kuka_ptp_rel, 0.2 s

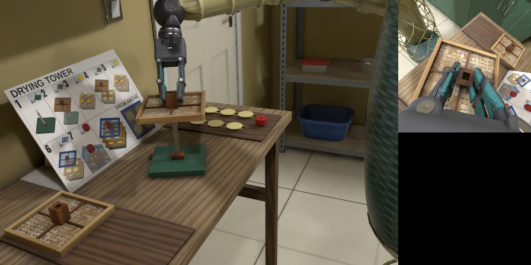R joints 98 36 81 97 -51 -73 -74, 703 -4 204, -34 45 -82, 80 60 0, 30. Torso joints 649. Camera 1 714 560, 59 -69 -43, -78 -63 -7

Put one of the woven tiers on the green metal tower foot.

PTP_REL {A1 -0.51, A2 -0.06, A3 -0.57, A4 0.22, A5 -0.43, A6 0.86, A7 -0.26}
GRIP(0.0)
